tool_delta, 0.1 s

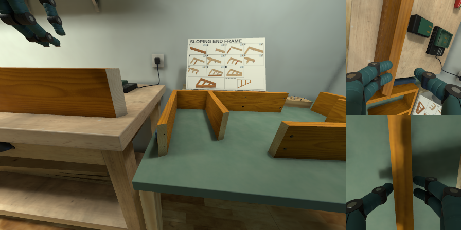R 595 165 227, 13 99 0, -6 1 -100, 32, tips 0 -25 146, 12 24 147, -12 24 146. L -274 -59 317, -1 85 52, -10 -52 85, 35, tips 0 27 145, 12 -26 146, -12 -26 147. Base. Head 0 25. Camera 236, 0 42 91, 100 0 0

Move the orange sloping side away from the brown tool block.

R500500500500500500496t500505500i500496500m500497500 L500500500t500500499i500499500m500500500 B500500500
